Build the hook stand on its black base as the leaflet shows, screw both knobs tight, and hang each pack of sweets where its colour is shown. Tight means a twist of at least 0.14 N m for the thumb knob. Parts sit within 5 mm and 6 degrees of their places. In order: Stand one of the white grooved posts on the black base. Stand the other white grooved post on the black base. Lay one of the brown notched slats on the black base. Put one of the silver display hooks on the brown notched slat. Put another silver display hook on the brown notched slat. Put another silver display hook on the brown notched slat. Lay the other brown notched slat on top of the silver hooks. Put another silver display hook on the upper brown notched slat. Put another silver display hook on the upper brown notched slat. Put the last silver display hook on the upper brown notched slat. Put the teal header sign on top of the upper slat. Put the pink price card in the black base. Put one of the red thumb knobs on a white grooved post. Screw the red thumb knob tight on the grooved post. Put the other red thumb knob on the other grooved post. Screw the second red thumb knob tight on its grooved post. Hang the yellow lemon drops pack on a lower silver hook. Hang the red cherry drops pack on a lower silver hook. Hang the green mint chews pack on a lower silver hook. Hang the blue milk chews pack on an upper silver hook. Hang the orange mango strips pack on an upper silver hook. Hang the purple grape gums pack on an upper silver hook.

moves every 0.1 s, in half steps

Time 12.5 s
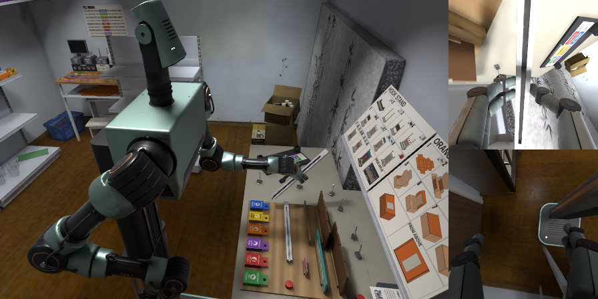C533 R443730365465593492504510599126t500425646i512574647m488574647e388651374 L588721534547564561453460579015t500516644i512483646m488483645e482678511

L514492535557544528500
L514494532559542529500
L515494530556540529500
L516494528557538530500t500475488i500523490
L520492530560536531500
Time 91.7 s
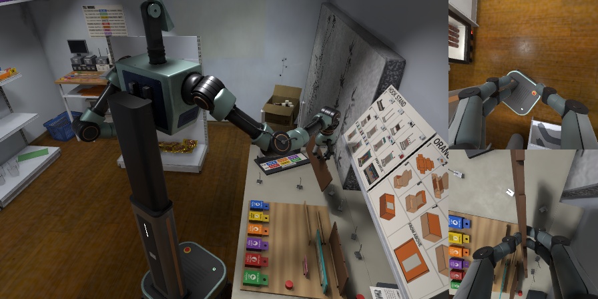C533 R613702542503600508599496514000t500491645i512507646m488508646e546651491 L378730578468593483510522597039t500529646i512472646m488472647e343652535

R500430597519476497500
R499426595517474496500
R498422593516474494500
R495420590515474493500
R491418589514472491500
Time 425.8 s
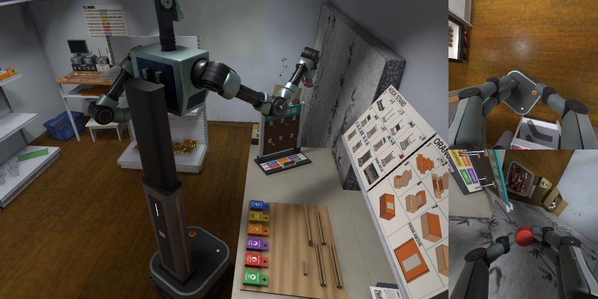C533 R611645641518578559471447579020t500481645i512519646m488517646e553642556 L383728615468593482510522597039t500529646i512472646m488472647e348649568

B537526500
B531522500
B526518500
B522515500
B516510500
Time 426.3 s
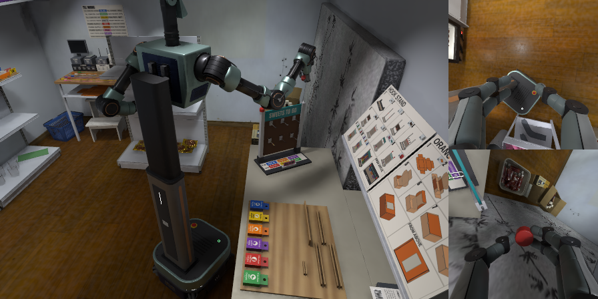C533 R612645659518578559471447579020t500481645i512519646m488517646e554642575 L384728633468593482510522597039t500529646i512472646m488472647e349649588

B510507500
hold
hold
hold
hold
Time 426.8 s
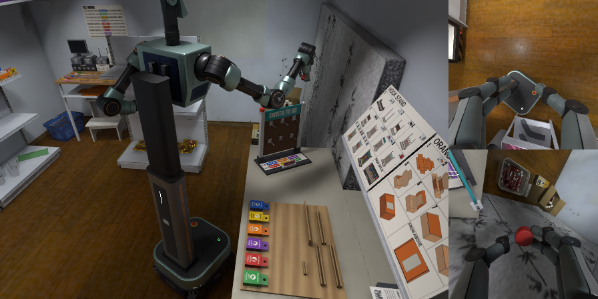C533 R612645660518578560471447579020t500481645i512519646m488517646e554642579 L384727634468593482510522597039t500529646i512472646m488472647e350649591

hold
hold
hold
hold
hold
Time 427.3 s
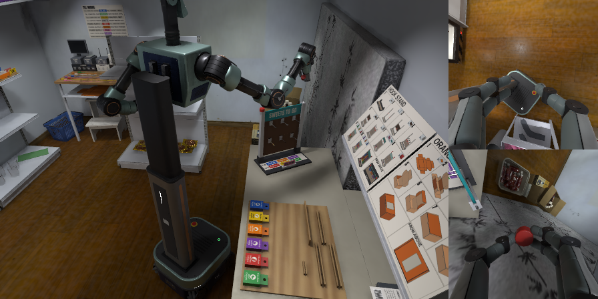C533 R612645661518578559471447579020t500481645i512519646m488517646e554642579 L384728635468593482510522597039t500529646i512472646m488472647e350649591

hold
hold
R506504500495492494500
R516514500487484488500
R523524499479472481500
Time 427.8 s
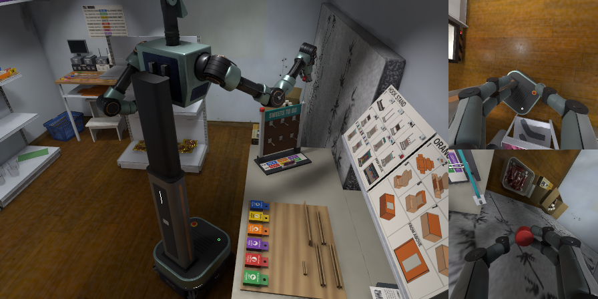C533 R615647660518581556461454580020t500481645i512519646m488517646e554641581 L384727635468593482510522597039t500529646i512472646m488472647e350649591

R527532498472460476500t500512495
R526536496468450475500t500513495i500489497m500493498
R522540495462440474500t500515494i500488496m500492497
R510540494462436477500t500515494i500487496m500491497
R505538493465434480500
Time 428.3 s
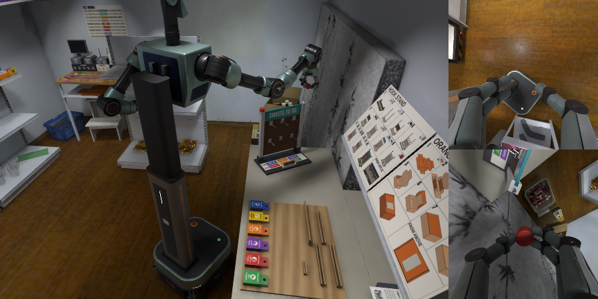C533 R621659659512592536419488557020t500482645i512519647m488517646e555633590 L384728635468593482510522597039t500529646i512472646m488472647e350649591

R496534493466434484500
R492530491466430487500
R487524490467430492500
R483522489468430496500
R477518488473434499500
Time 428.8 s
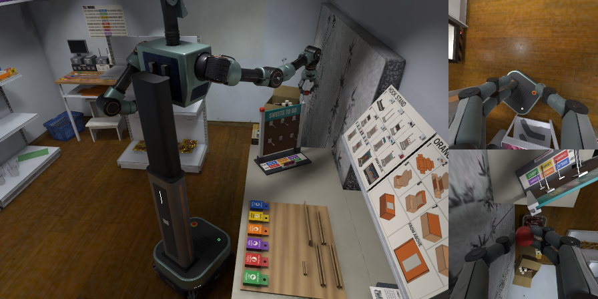C533 R618667656503599512400504498020t500482645i512519647m488517646e554622600 L384728635468593482510522597039t500529646i512472646m488472647e350649591

R477514488474436501500
R480508488480450501500
R484502490486464502500
R489502493491480502500t500512495i500489496m500493498
Rt500510496i500490497m500494498
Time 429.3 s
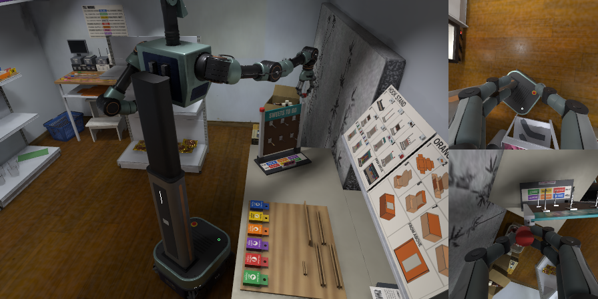C533 R614669654499600499407499464020t500482645i512519647m488518646e553616604 L384728635468593482510522597039t500529646i512472646m488472647e350649591

R497498497500498500500
hold
R497498497
hold
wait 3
R496498495
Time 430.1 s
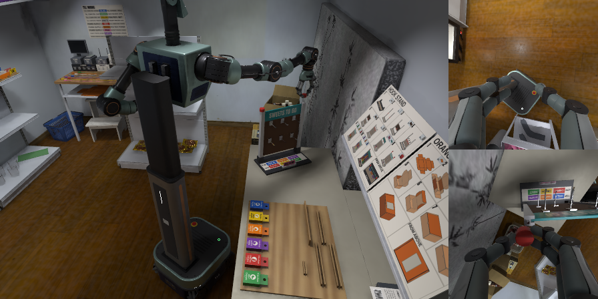C533 R614669654500600499407499463020t500481645i512520647m488518646e553616604 L384728635468593482510522597039t500529646i512472646m488472647e350649591

hold
hold
hold
R495498491497500500500
R494500484496500501500
R495502478496500501500
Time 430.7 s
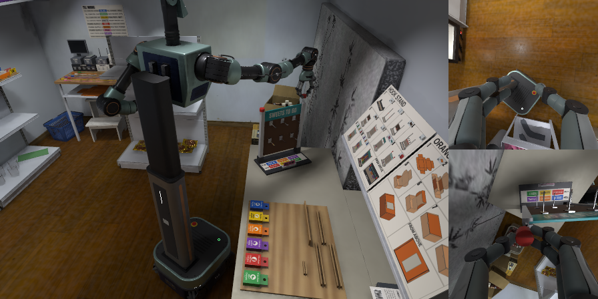C533 R614669653499600498407498463020t500481645i512520647m488518646e553618603 L384728635468593482510522597039t500529646i512472646m488472647e350649591

R496502480496500501500
R497500487
hold
R496498498
hold
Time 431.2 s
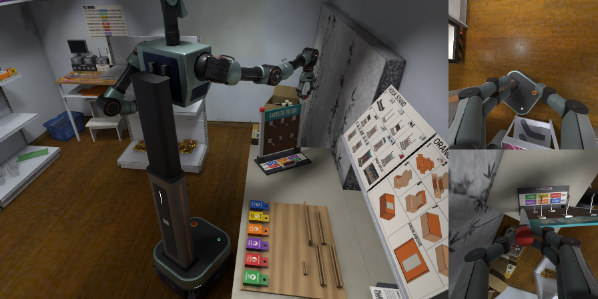C533 R614670650499600496407497463020t500481645i512520647m488518646e553621602 L384728635468593482510522597039t500529646i512472646m488472647e350649591

hold
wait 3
R497498500
R496498501
R497502500
R496506498
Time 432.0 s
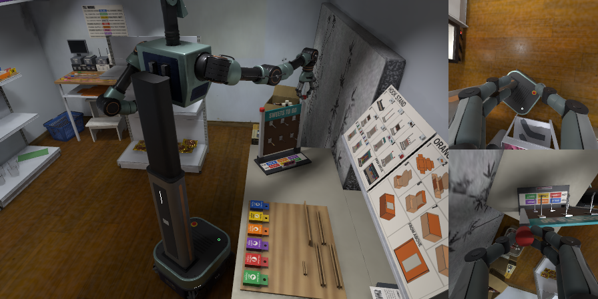C533 R613670650499600496407497463020t500481645i512520647m488518646e553620603 L384728635468593482510522597039t500529646i512472646m488472647e350649591

R497508497
R497510497
R497510497
R497510497
R497510500
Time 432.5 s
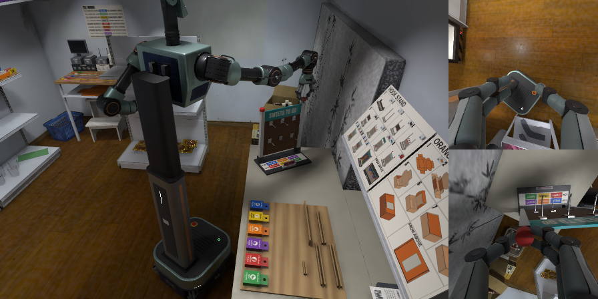C533 R613673650499600496407497463020t500481645i512520647m488518646e553622602 L384728635468593482510522597039t500529646i512472646m488472647e350649591

R497510500
R496508498
R497508497
R497510497t500511496i500489496m500493498
R497496497t500513495i500488495m500492497
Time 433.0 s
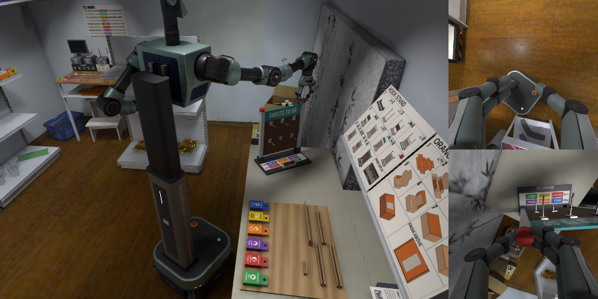C533 R613675650499600496407498463020t500481645i512519646m488517646e552622602 L384728635468593482510522597039t500529646i512472646m488472647e350649591

Ri500488496m500492498
hold
hold
hold
hold
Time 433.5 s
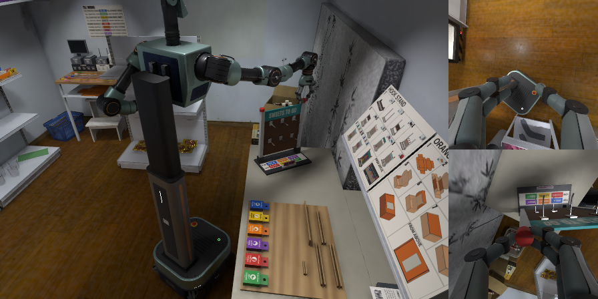C533 R613675650499600496407497463020t500481645i512519646m488517646e552622602 L384728635468593482510522597039t500529646i512472646m488472647e350649591

R498498494505546496500t500509497i500491497m500495498
R499498493508594494500
R498498491505614496500
R498498494503614500500t500511496i500490497m500494498
R497498497502616499500t500510497i500491498m500495499
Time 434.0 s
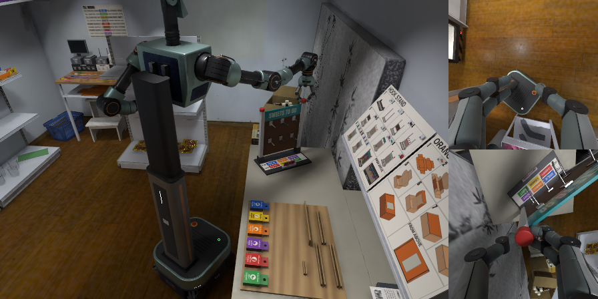C533 R613675649500600500407500536020t500481645i512519646m488517646e552627600 L384727635468593482510522597039t500529646i512472646m488472647e350649591

R496498498500616500500t500511496i500490497m500494498
R496498498500618500500t500513495i500489496m500492498
R497498497500616500500
R496498495500616500500
R495498497500614500500
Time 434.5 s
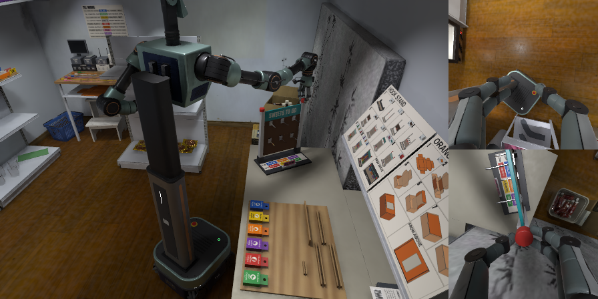C533 R613675649500600500486500599020t500481645i512519646m488517646e552627599 L384728635468593482510522597039t500529646i512472646m488472647e350649591

R496498498500614500500
R496498498500614500500
R496498498500618500500t500510497i500492498m500496499
R497498500500614500500t500511496i500491497m500494498
R497498500500614500500t500513495i500489497m500493498
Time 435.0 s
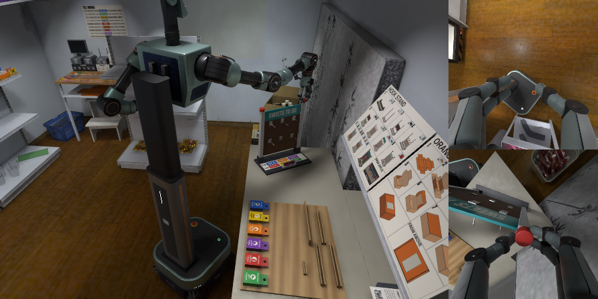C533 R613675649500600500579500561020t500481645i512519646m488517646e552628599 L384728635468593482510522597039t500529646i512472646m488472647e350649591

R497498500500614500500
R497498500500616500500i500490497
R497498500500618500500i500489496
R497498500500616500500
R497498500500614500500
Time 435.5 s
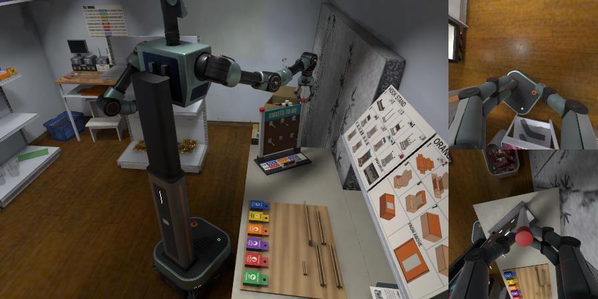C533 R613675650500600500593500462020t500481645i512519646m488517646e552628599 L384728635468593482510522597039t500529646i512472646m488472647e350649591

R499498498500616500500
R499498498500616500500
R499498498500618500500
R500498500500616500500
R499498498500614500500
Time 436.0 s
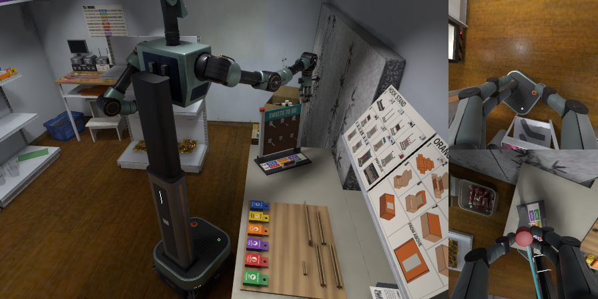C533 R613675650500600500512500401020t500481645i512519646m488517646e552627600 L384728635468593482510522597039t500529646i512472646m488472647e350649591

R499498498500614500500
R500498497502612499500
R500498497502580499500
R497498497500538500500t500510496i500492497m500495498
R497498497t500509497i500493498m500496499
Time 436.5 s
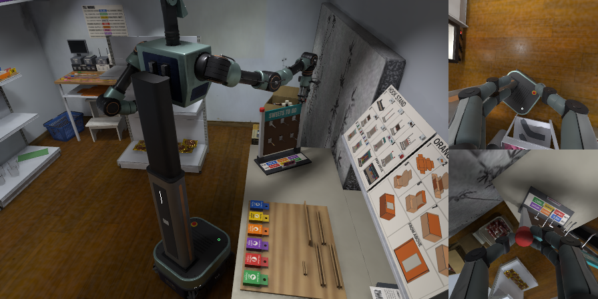C533 R613675650500600500439500421020t500481645i512519646m488517646e552627600 L384728635468593482510522597039t500529646i512472646m488472647e350649591

hold
Rt500508497i500493498
Rt500504499i500497499m500498499
Rt500499500i500501500m500500499
Rt500498500i500502500m500502500
Rt500497500i500503500m500503500
Rt500497500i500503500m500504500
R499498498
Ri500501500
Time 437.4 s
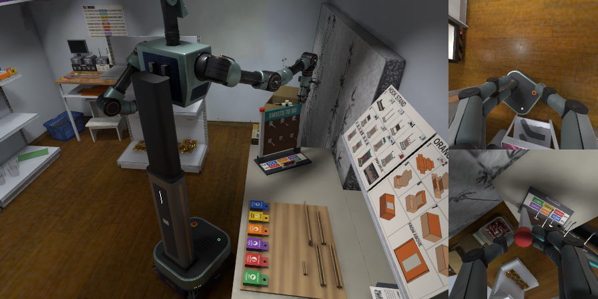C533 R613675650500600500438500421029t500477645i512523646m488522646e552627600 L384728635468593482510522597039t500529646i512472646m488472647e350649591

Rt500499500m500502500
R497496500500468500500t500499500i500501500
R496496498500422500500t500499500
R496494498500396500500t500499500
R497494497500390500500
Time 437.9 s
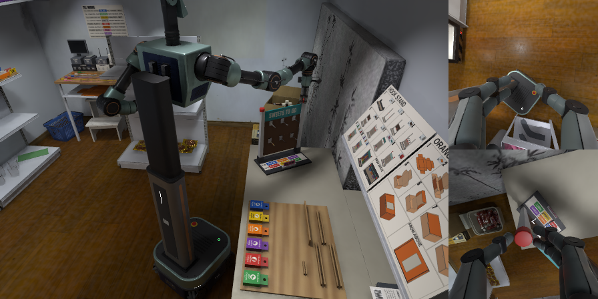C533 R613675650500600500480500402031t500475645i512524646m488523646e552627600 L384728635468593482510522597039t500529646i512472646m488472647e350649591

R497496497501386502500
R497498497501386502500
R496498498500388500500
R496496498502388499500
R496498498500386500500
